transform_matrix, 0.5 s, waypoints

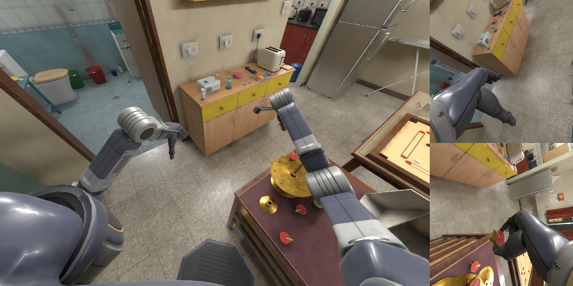R 700 -209 1046, -4 -42 -91, 99 -11 1, 21, tips 15 22 124, 15 71 125, 6 45 63, -10 43 56, -22 41 51. L 443 243 1081, 0 0 -100, -100 0 0, 96, tips 15 12 123, 21 -106 124, 4 -106 125, -13 -107 122, -28 -104 102. Base. Head 12 49. Camera 110 17 1528, 63 14 -76, 21 -98 0
right matrix: 0.106 0.993 -0.042 0.700 0.901 -0.114 -0.420 -0.209 -0.422 0.007 -0.907 1.046; gripper: 0.021; thumb: 0.015 0.022 0.124; index: 0.015 0.071 0.125; middle: 0.006 0.045 0.063; ring: -0.010 0.043 0.056; little: -0.022 0.041 0.051
left matrix: 0.000 -1.000 -0.003 0.443 -1.000 0.000 -0.002 0.243 0.002 0.003 -1.000 1.081; gripper: 0.096; thumb: 0.015 0.012 0.123; index: 0.021 -0.106 0.124; middle: 0.004 -0.106 0.125; ring: -0.013 -0.107 0.122; little: -0.028 -0.104 0.102
base: 0.000 0.000 0.000
head: 0.211 0.861

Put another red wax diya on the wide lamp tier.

right matrix: 0.481 0.848 -0.222 0.577 0.768 -0.530 -0.360 -0.204 -0.423 0.002 -0.906 1.005; gripper: 0.006; thumb: 0.016 0.034 0.122; index: 0.016 0.058 0.122; middle: 0.006 0.044 0.063; ring: -0.010 0.042 0.056; little: -0.021 0.041 0.051
left matrix: 0.000 -1.000 -0.002 0.442 -1.000 0.000 -0.001 0.243 0.001 0.002 -1.000 1.081
